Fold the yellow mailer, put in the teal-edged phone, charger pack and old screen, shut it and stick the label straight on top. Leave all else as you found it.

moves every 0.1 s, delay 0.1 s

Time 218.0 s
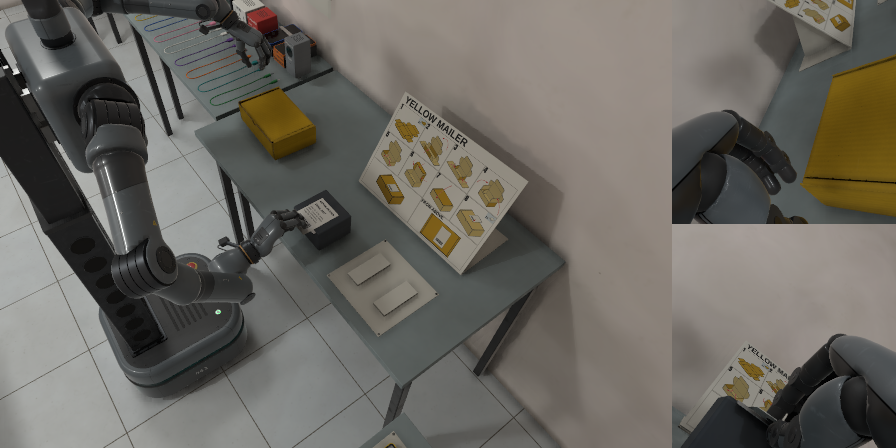C552 R476761462573542554533409525000t517540623i524554625m506554624r487552621e414694381 L436742609513599496405514529030t517476624i526430625m506430625r485430621e320689607

R500485500
R500480499
R499477499
R499473499t502507498i500494498m500498499r500501500
R500469499501500499500t502505499i500495499m500499500
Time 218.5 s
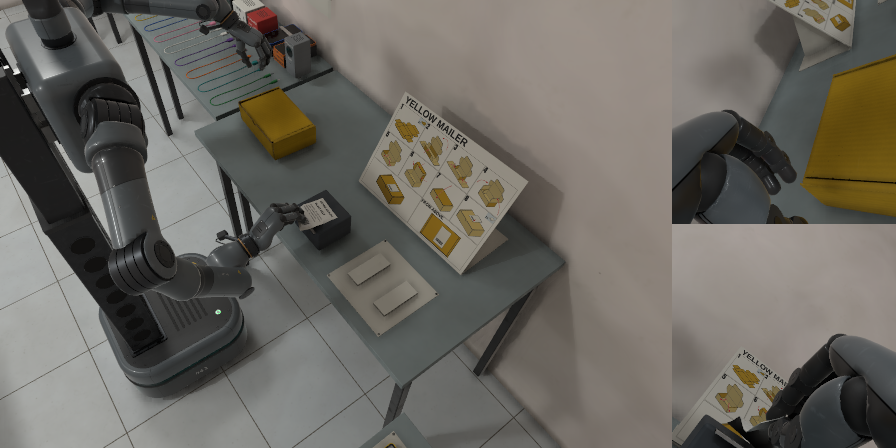C552 R476752462573543554534410526000t516542622i524552624m506553624r487549620e416686378 L437742609513599496405514529030t517476624i526430625m506430625r485430621e320689607

R500468499501500498500t502506498i500495498
R499470503
R495482520501501499500t502508497i500494497m500498499
R490494538t502506498i500495498
R488499547501501498500t502507498i500494498
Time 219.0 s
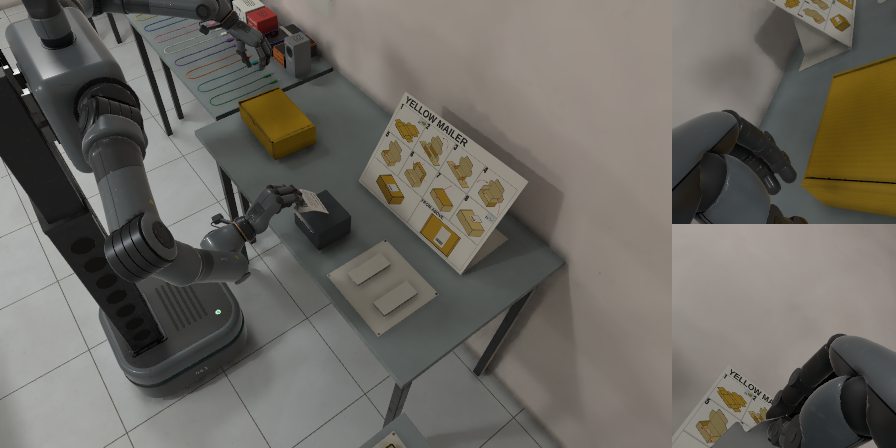C552 R475738465574541554533409525000t516541622i524552624m506553624r487550620e419675377 L437742609513599496405514529030t517476624i526430625m506430625r485430621e320689607

R487500548t502509497i499493497
R487500548
R487500548501500500500
R487500548501500499500t503509497
R487500548
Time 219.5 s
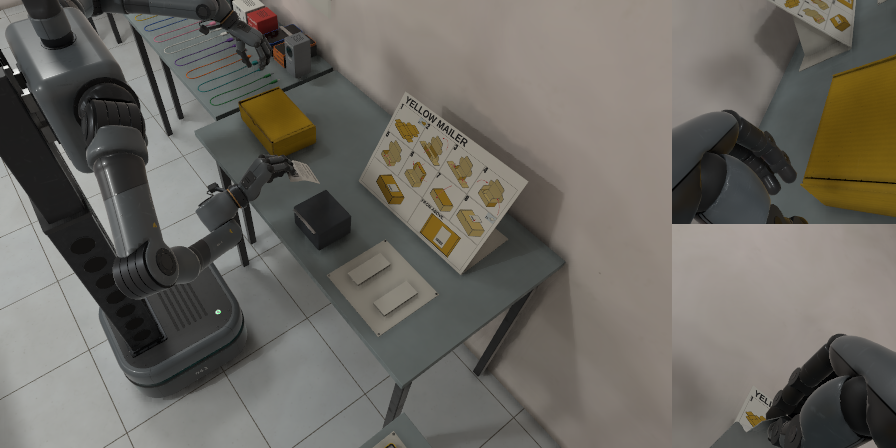C552 R469737491576539553532408523000t516541623i524552624m506553624r487550620e413700383 L437742609513599496405514529030t517476624i526430625m506430625r485430621e320689607

R487500548500500499500
R487500548
R486500548501500500500
R486500547
R487500547500500499500
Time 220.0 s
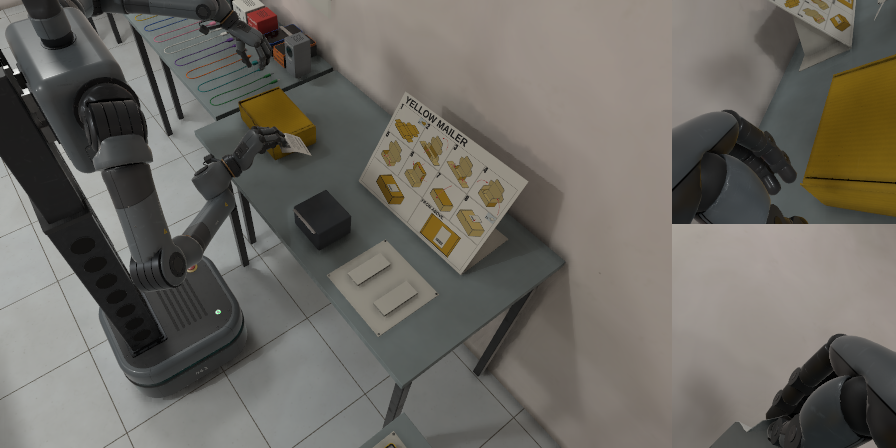C552 R462737516577537552531407521000t517542623i524552624m506553624r487550620e409722400 L437742609513599496405514529030t517476624i526430625m506430625r485430621e320689607

R487500546
R487500547501500499500
R487500547
R487499547500500499500
R487499546500500499500
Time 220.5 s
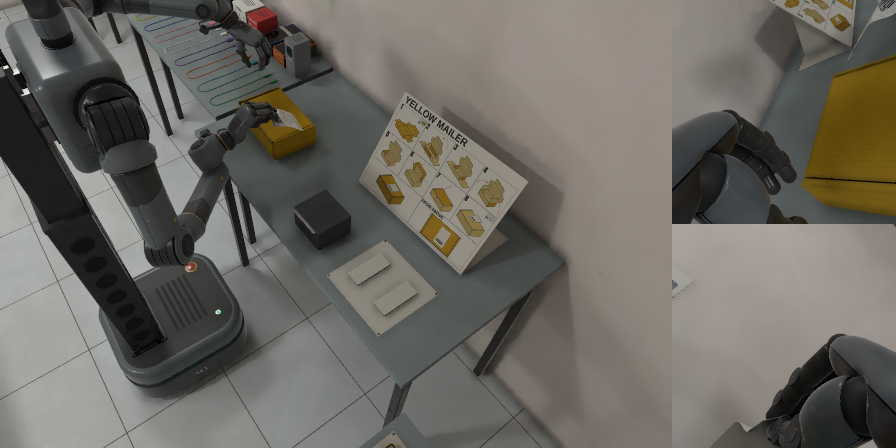C552 R455738542578535551529407520000t517542623i524552624m506553624r487550620e407736424 L437742609513599496405514529030t517476624i526430625m506430625r485430621e320689607

R487499546e493509546
R489500543501500500500
R493500526
hold
R500500499t503506498
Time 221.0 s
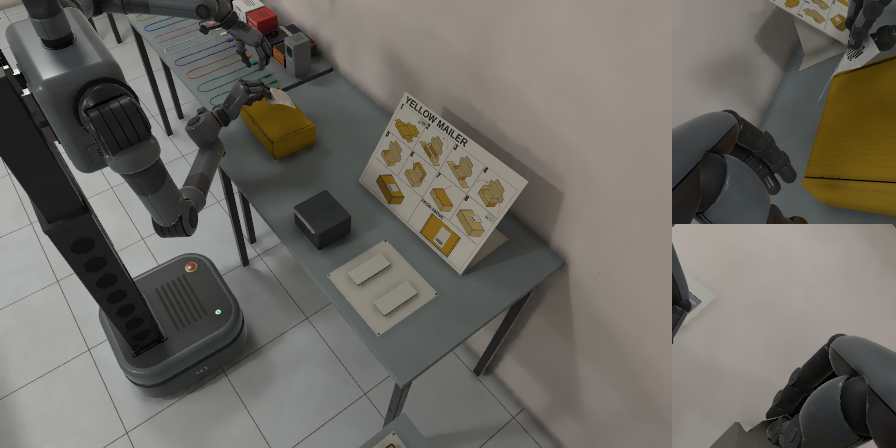C552 R448738565579534551528406519000t517542623i524552624m506553624r487550620e404740446 L436743609513599496405514529030t517476624i526430625m506430625r485430621e320689607

Rt502504499i500494498r500501500
hold
Rt502505499
R501507500500499500500m500499500 L505501494500504501500t500501500i500499500m500499500r500499500
R503519499500497500500 L515502483500510502500
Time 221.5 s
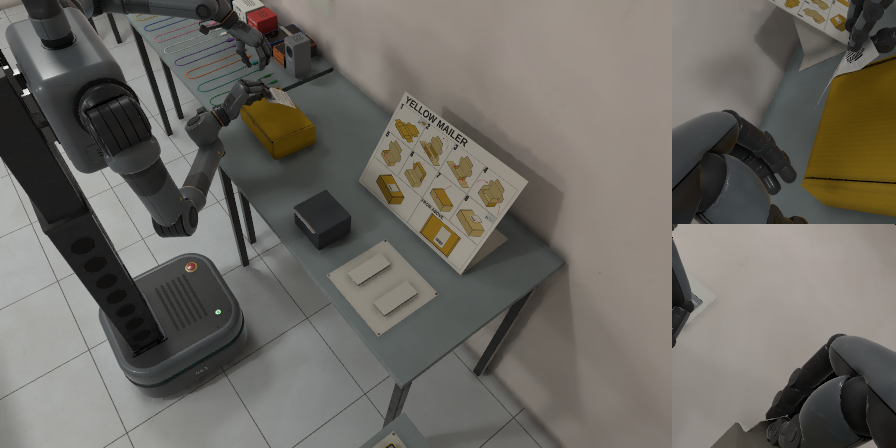C552 R448738565579534551529406519000t517541623i524552624m506553624r487551620e404740446 L437742609513599496405514529030t517476624i526430625m506430625r485430621e320689607

R505524500500496500500 L523504476501514502500t500502500i500498500m500498500r500498500
R506521502 L526504474502516502500
R504518502 L525504474501516502500t500502500i500498500m500498500r500498500
R500518500 L524504474501516502500
R497517498 L523504475502516502500t500502500i500498500m500498500r500498500
